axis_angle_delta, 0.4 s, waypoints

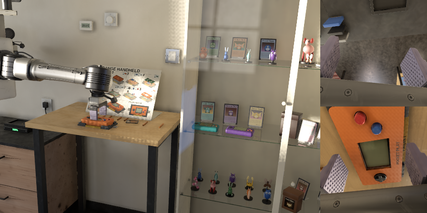R 413 -346 54, 0 0 -100, -95 -31 0, 88. L 412 443 262, 0 0 -100, 0 -100 0, 94. Base. Camera -739 -1544 527, 79 56 -25, 58 -81 3

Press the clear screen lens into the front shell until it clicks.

right position: 12.7 -8.8 0.6; rotation: 0.01 -0.01 1.00 10.7; gripper: 6.4
left position: 0.0 0.0 0.0
